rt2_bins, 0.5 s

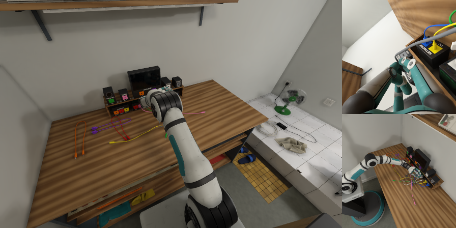R 812 -201 165, 38 -91 -15, 92 39 -2, 24, tips 0 28 100, 11 -3 149, 11 13 149, -10 11 148, -4 -5 145. Base. Camera 19 153 735, 67 -30 -68, -41 -91 0

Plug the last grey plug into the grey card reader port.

0 149 112 126 105 122 129 237 128 128 128 128 128 128 132 132 128 123 132 129 115 131 135 128 128 128
